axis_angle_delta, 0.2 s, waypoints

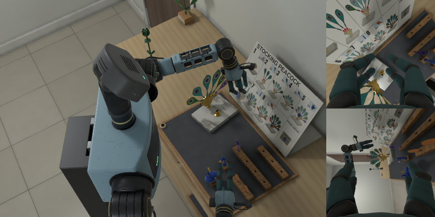R 327 61 216, 11 97 -20, 4 -21 -98, 112, tips 19 -66 131, 19 66 131, -19 66 131, -19 -66 131. L 413 483 215, 26 -10 -96, -23 -97 4, 24, tips 18 20 131, 19 -20 131, -19 -20 131, -19 20 131. Base. Camera 310 -729 1669, -12 61 -78, 99 2 -14

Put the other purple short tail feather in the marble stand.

right position: -0.1 -0.1 0.0; index: 0.0 0.0 0.0; middle: 0.0 0.0 0.0; ring: 0.0 0.0 0.0
left position: -1.5 -11.0 -2.1; rotation: 0.11 0.12 -0.99 28.3; gripper: 2.5; index: 0.0 0.0 0.0; middle: 0.0 0.0 0.1; ring: 0.0 -0.1 0.0
base: 0.0 0.0 0.0
